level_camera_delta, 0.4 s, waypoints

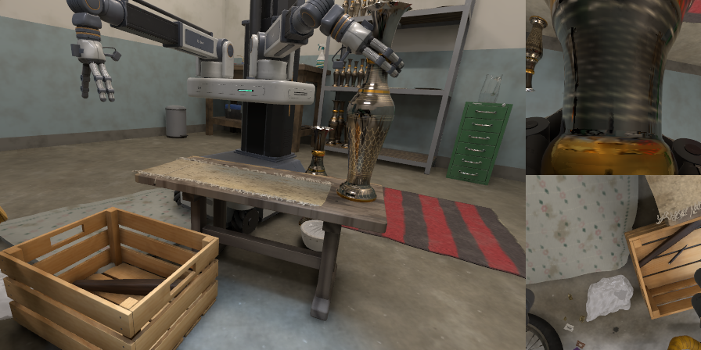R -499 34 846, 0 100 0, 80 0 -60, 126, tips 0 -75 146, 12 74 147, -12 74 147. L 316 -75 699, 79 55 -28, 35 -2 94, 0, tips 0 5 142, 12 -10 145, -12 1 141. Camera 593, 2 29 96, 100 -6 0

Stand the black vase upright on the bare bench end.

R500500500 L501500499501500502500t500485492i500503500m500517489
